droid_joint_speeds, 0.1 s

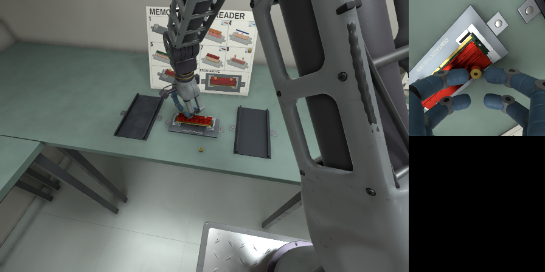R joints -37 41 99 0 39 -12, 735 345 40, 0 0 -100, 66 75 0, 16, tips 18 -16 131, 18 16 131, -18 16 131, -18 -16 131. Torso joints 435. Camera 272 203 546, 58 10 -81, 17 -98 0

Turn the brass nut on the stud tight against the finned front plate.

[-0.04, 0.04, -0.09, 0.01, 0.05, -2.19, 0.87, 0.000, 0.000, 0.000, 0.000, 0.000, 0.000, 0.000, 0.000, 0.000, 0.000, 0.000, 0.000, 0.000]
